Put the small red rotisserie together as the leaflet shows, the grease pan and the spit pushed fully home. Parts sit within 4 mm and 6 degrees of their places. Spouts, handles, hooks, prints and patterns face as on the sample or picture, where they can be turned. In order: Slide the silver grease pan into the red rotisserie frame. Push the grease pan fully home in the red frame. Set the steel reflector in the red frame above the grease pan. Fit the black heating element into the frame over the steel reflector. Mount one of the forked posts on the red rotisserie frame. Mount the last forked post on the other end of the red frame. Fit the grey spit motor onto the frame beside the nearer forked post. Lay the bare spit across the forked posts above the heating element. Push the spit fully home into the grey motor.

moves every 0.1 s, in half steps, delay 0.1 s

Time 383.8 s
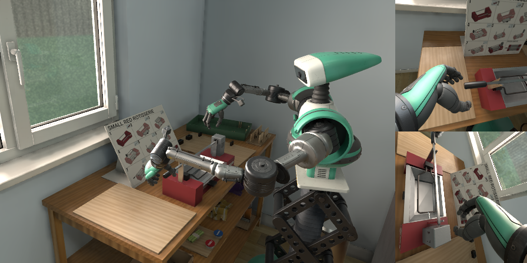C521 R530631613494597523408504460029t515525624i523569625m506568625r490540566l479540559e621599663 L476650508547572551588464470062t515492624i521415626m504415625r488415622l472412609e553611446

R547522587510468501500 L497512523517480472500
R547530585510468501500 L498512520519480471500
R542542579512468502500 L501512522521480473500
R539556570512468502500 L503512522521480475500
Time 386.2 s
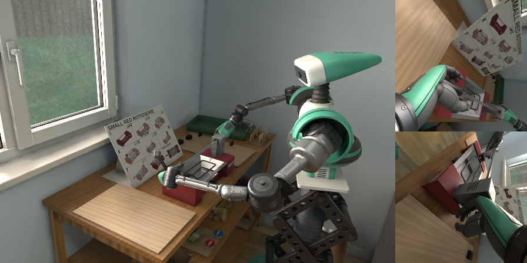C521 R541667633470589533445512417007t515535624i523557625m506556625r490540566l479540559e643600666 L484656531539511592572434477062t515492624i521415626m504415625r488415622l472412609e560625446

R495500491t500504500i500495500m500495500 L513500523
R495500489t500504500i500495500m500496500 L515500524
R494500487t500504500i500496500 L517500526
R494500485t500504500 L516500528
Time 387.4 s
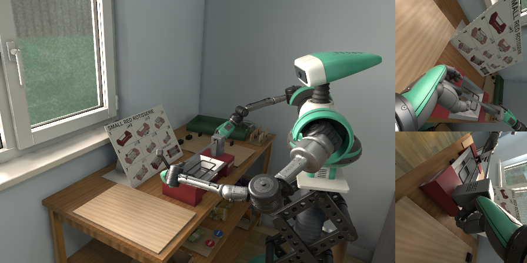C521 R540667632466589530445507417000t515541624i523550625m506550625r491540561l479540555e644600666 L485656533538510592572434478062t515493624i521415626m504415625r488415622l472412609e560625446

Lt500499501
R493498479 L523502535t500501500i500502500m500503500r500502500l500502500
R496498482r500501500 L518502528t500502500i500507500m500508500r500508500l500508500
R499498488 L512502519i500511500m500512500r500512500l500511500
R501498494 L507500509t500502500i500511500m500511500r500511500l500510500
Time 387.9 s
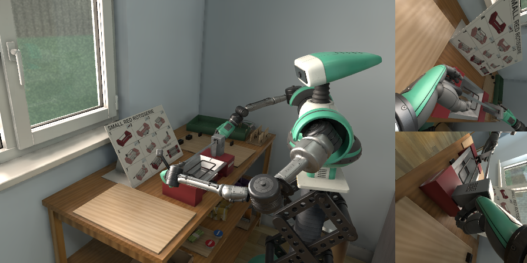C521 R540667632467589530445507417000t515541624i523550625m506550625r490541560l479541554e644600666 L485656533539510592572434477057t515494625i521422626m504423625r488422622l472420610e560625446

R502498498 L502500500t501495500i500501500m500499500r500504500l500504500
R505498505 L495500491t501484499i500503499m500500499r500502500l500502500
R510498513 L490500481500500500500t500498500i500503500m500503500r500502500l500503500
R513498523 L487494463t500498500
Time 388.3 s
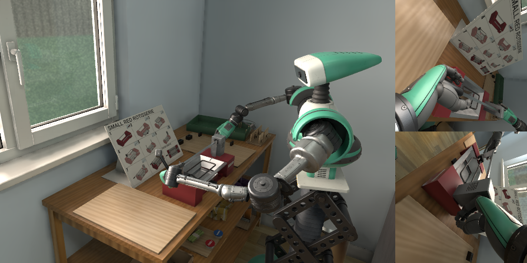C521 R541667634469589533445511417000t515541624i523550625m506550625r490541560l479541554e644600666 L484656531539510591571434477043t515485625i521428625m504426625r488428622l473426610e560625446

R516500528 L490488453t500496500
R515500524 L495488460
R512500519 L497494476t500493500
L499496490i500501500m500501500
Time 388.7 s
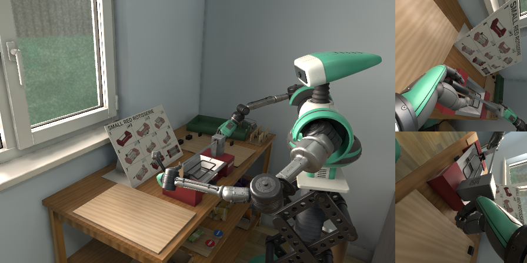C521 R544667638470589534445513417000t515541624i523550625m506550625r490541560l479541554e647598665 L483654524539510591571434477037t515482625i521429626m504429625r488429622l473427610e561624444

R500500504 Lt500487497i500506498m500503499
Lt500497500i501500500m499500500
R500498500 Lm500499500
Lt500501501i500500501m500502501r500504500l500502500
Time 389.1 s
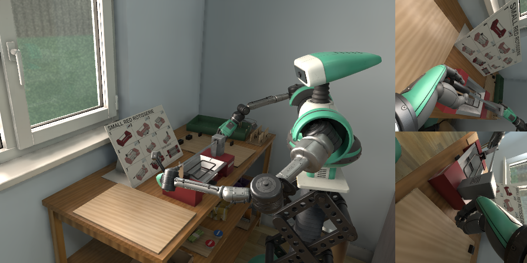C521 R544667639470589534445513418000t515541624i523550625m506550625r490541560l479541554e647598665 L483654523539510591571434477028t515474624i521432625m504431625r488429622l473427610e561624444

Lt500495500i500505500m500507500r500506500l500508500
Li500506500m500505500r500506500l500505500
Lt500495500i500506500m500506500r500506500l500505500
Lt500496500i500505500m500504500r500505500l500504500
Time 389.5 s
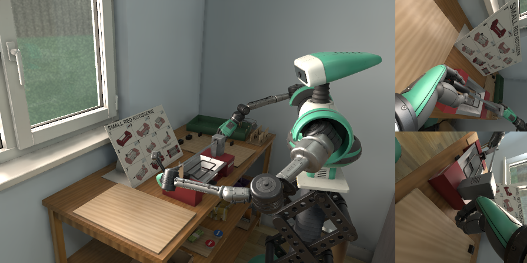C521 R544667639470589534445513418000t515541624i523550625m506550625r490541560l479541554e647598665 L483654523539510591571434477020t515471624i521436626m504436625r488435622l473433610e561624444

Lt499500500i500501500m500501500l500504500
Lt500496499i500502499r500505500l500506500
Lt501492497i499504498m500500499
Lt500495498i500503499
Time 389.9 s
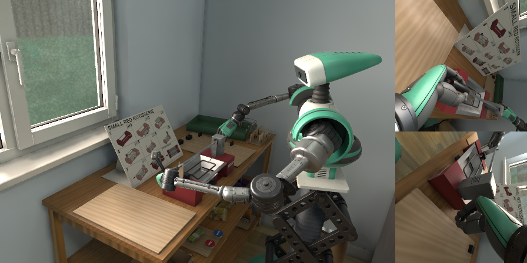C521 R544667639470589534445513418000t515541624i523550625m506550625r490541560l479541554e647598665 L483654523539510591571434477016t515470624i521439625m504438625r488441622l473439610e561624444

L500500496t500495499i500504499m500502500r500502499l500502500
L497500494t500495499m500501500
L497500494t500494499r500501500e496492499
L498500496t500493499i499505499m500501500
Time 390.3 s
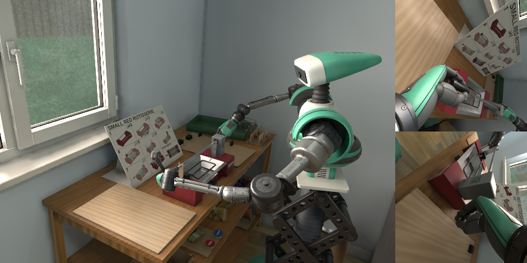C521 R544667639470589534445513418000t515541624i523550625m506550625r490541560l479541554e648598665 L483654523539510591571434477015t515469624i521439625m504440625r488444621l473442610e561623444

Lt500492498
Lt501491497i500506498
Lt500493498i500505499
Rt500498500i500503500m500504500r500500502l500500501 Lt500498500i500501500
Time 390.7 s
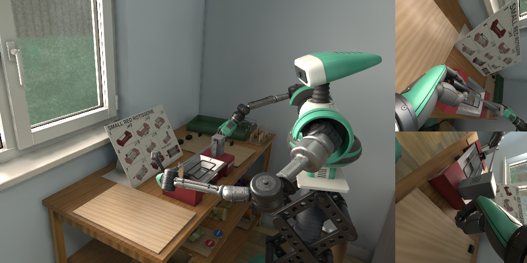C521 R544667639470589534445513418000t515541624i523550625m506550625r490541560l479541554e647598665 L483654523539510591571434477014t515469624i521439626m504440625r488444622l473442610e560623444

Rt500490501i501507500m500511501l501498503 Lt500501500i500499500m500499500r500499500l500499500
Rt500484501i501515501m500516501r500500502l500498503 Lt500501500i500498500m500498500r500498500l500498500
Ri500513500m500515500r500500502l500500503 Lt500502500i500498500m500497500r500497500l500497500
Rt500492500i500511500r500500502l500500502 Lt500502500i500497500m500497500r500497500l500497500
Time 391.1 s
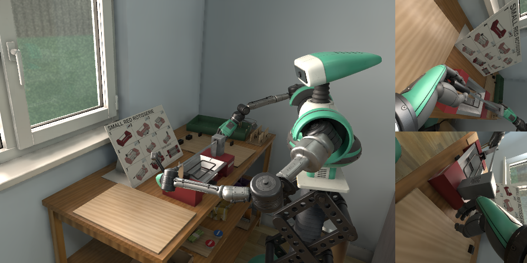C521 R544667639470589534445513418017t515530625i524561626m506563626r490541563l479539557e647598665 L482654522539510591571434477018t515471624i521437626m504439625r488443622l473441610e560623444

Rr500500502l500500502 Lt500505500i500494500m500494500r500493500l500493500
Ri500503500r500500502 Lt500510500i500489500m500489501r500490500l500487500
Rr500499501 Lt500508500
Rr500499501 Lt500504500i500495500m500494500r500490500l500491499
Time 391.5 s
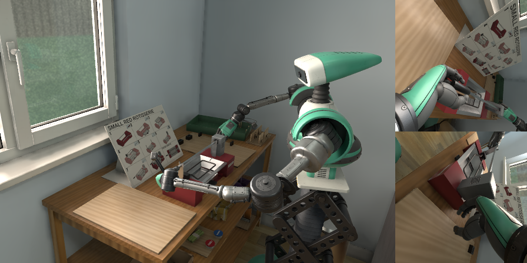C521 R544667639470589534445513418029t515525624i524569625m506569625r490541565l478539559e647598665 L482654522539510591571434477037t515480625i521427626m504428626r488433622l473428610e560623444

hold
hold
R502496500 L498500496
R510472499 L487500479
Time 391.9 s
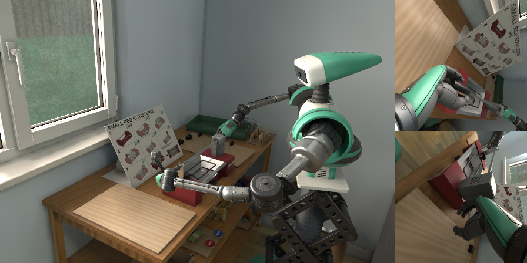C521 R544667639470589534445513418030t515525624i524569625m506569625r490540566l478539560e647598665 L482654522539510591571434477039t515480625i521426626m504426625r488426622l473424609e560623444

R520448496 L477498459
R523436493 L472498449
R523434493 L473498447
R522434495 L483486446
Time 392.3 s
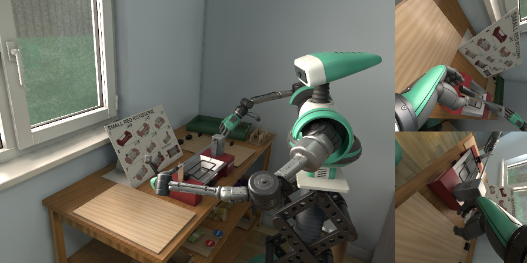C521 R548656638470589534445513418030t515525624i524569625m506569625r490540566l478539560e652594665 L478654514539510591571434477039t515480625i521426626m504426625r488426622l473424609e559622445

R524436495 L493470444
R523436493e526490495 L507456447
R523438493 L518450453
R514460496 L517466472
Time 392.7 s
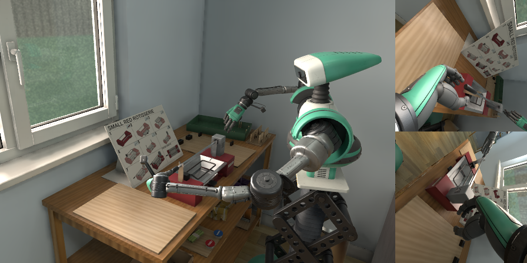C521 R553643637470589534445513418030t515525624i524569625m506569625r490540566l478539560e658590664 L477647502539510592571434477039t515480625i521426626m504426625r488426622l473424609e559620443

L507488491
hold
hold
hold
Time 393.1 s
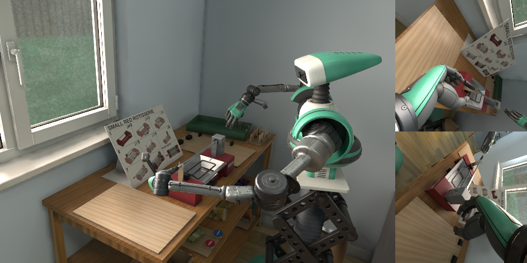C521 R554639636470589534445513417030t515525624i524569625m506569625r490540566l478539560e660590663 L479644500539510591571434477039t515480625i521426626m504426625r488426622l473424609e562618439

hold
R502498500
hold
hold
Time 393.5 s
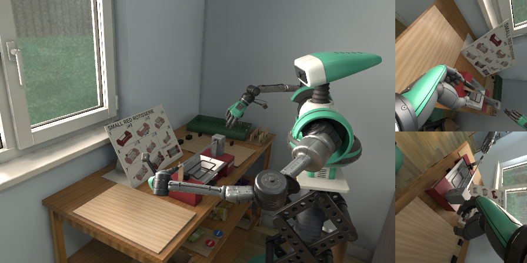C521 R554639636470589534445513418030t515525624i524569625m506569625r490540566l478539560e660590663 L479644500539510591571434477039t515480625i521426626m504426625r488426622l473424609e561618439

hold
hold
hold
hold
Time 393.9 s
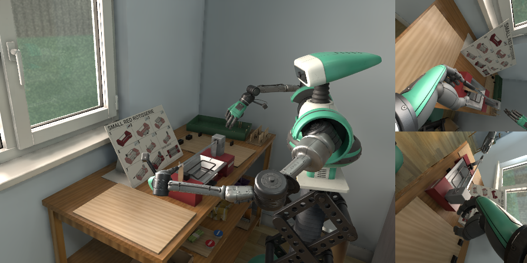C521 R554639636470589534445513418030t515525624i524569625m506569625r490540566l478539560e660590663 L479644500539510591571434477039t515480625i521426626m504426625r488426622l473424609e561618439

hold
hold
hold
hold
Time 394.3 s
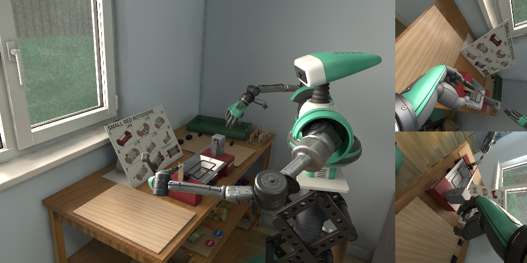C521 R554639636470589534445513418030t515525624i524569625m506569625r490540566l478539560e660590663 L479644500539510591571434477039t515480625i521426626m504426625r488426622l473424609e561618439

done
